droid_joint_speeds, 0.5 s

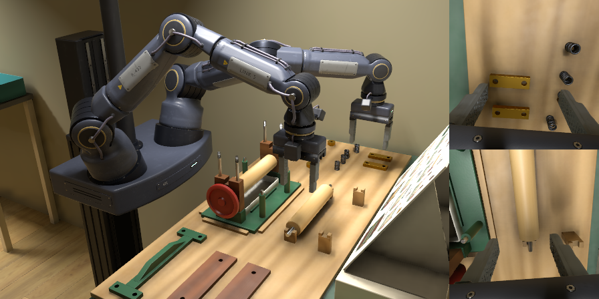R joints -39 60 -47 64 21 72 93, 586 -75 142, 0 -1 -100, 100 -1 0, 62. L joints -16 74 -83 51 57 84 55, 629 323 98, -2 -1 -100, -100 1 2, 87. Torso joints 552. Base. Camera 995 -989 691, -50 76 -42, 84 54 -5

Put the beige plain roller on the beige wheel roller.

[0.03, 0.20, 0.08, -0.03, 0.06, -0.18, 0.06, 0.43, 0.21, 0.14, 0.10, -0.24, 0.03, -0.10, 0.05, 0.21, 0.001, 0.000, 0.000, 0.000]
